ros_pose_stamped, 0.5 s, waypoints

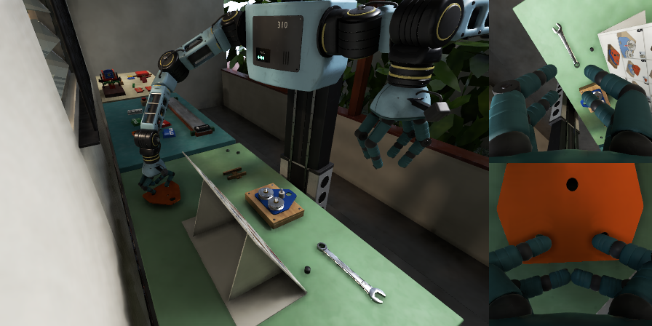R 459 -285 20, 1 0 -100, 99 12 0, 39, tips 19 -26 110, 19 29 113, -19 8 101, -19 -8 101. L 261 429 383, 0 0 -100, 79 -61 0, 30, tips 19 23 131, 19 -23 131, -19 -23 131, -19 23 131. Base. Camera 734 579 620, -56 -66 -50, -76 65 -2
right_pose: {position: {x: 0.4590, y: -0.2846, z: 0.0201}, orientation: {x: 0.662, y: 0.750, z: 0.000, w: 0.003}}
right_gripper: {position: 0.0393}
right_thumb: {thumb_x: 0.0186, thumb_y: -0.0261, thumb_z: 0.1103}
right_index: {index_x: 0.0186, index_y: 0.0294, index_z: 0.1134}
right_middle: {middle_x: -0.0186, middle_y: 0.0081, middle_z: 0.1014}
right_ring: {ring_x: -0.0186, ring_y: -0.0075, ring_z: 0.1015}
left_pose: {position: {x: 0.2611, y: 0.4290, z: 0.3825}, orientation: {x: -0.897, y: -0.443, z: -0.001, w: 0.001}}
left_gripper: {position: 0.0302}
left_thumb: {thumb_x: 0.0185, thumb_y: 0.0232, thumb_z: 0.1308}
left_index: {index_x: 0.0186, index_y: -0.0232, index_z: 0.1309}
left_middle: {middle_x: -0.0186, middle_y: -0.0230, middle_z: 0.1309}
left_ring: {ring_x: -0.0186, ring_y: 0.0230, ring_z: 0.1307}
base: {forward: 0.0000, left: 0.0000, turn_left: 0.000}

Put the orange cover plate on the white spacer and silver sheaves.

right_pose: {position: {x: 0.4383, y: -0.2743, z: 0.0580}, orientation: {x: 0.609, y: 0.793, z: 0.008, w: -0.011}}
right_gripper: {position: 0.0245}
right_thumb: {thumb_x: 0.0186, thumb_y: -0.0101, thumb_z: 0.1003}
right_index: {index_x: 0.0186, index_y: 0.0024, index_z: 0.0924}
right_middle: {middle_x: -0.0186, middle_y: 0.0069, middle_z: 0.1014}
right_ring: {ring_x: -0.0186, ring_y: -0.0074, ring_z: 0.1013}
left_pose: {position: {x: 0.2608, y: 0.4290, z: 0.3825}, orientation: {x: -0.897, y: -0.443, z: -0.001, w: 0.001}}
left_gripper: {position: 0.0299}
left_index: {index_x: 0.0186, index_y: -0.0225, index_z: 0.1309}
left_ring: {ring_x: -0.0186, ring_y: 0.0223, ring_z: 0.1308}
base: {forward: 0.0001, left: -0.0001, turn_left: 0.001}
